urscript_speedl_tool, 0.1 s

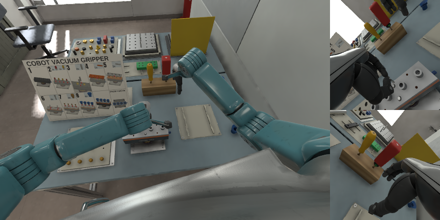R 57 493 473, 0 100 -1, -11 1 99, 75, tips 15 2 124, 24 92 125, 6 92 125. L -73 528 302, 0 100 -1, 12 -1 -99, 0, tips 18 -35 106, 19 -53 108, 7 -43 67. Base. Head -17 56. Camera 673, 0 83 56, 100 0 0

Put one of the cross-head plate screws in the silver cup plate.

speedl(in_tool([-0.094, 0.203, -0.036, -0.02, -0.01, 0.04]), a=5) # right
rq_move(57) # right
set_thumb([0.000, 0.000, 0.000]) # right
set_index([0.000, 0.000, 0.000]) # right
set_middle([0.000, 0.000, 0.000]) # right
speedl(in_tool([0.075, -0.012, 0.070, 0.00, 0.00, 0.00]), a=5) # left
rq_move(255) # left
set_thumb([0.000, 0.000, 0.000]) # left
set_index([0.000, 0.000, 0.000]) # left
set_middle([0.000, 0.000, 0.000]) # left
set_base([0.000, 0.000, 0.00])
set_head([0.00, 0.00])
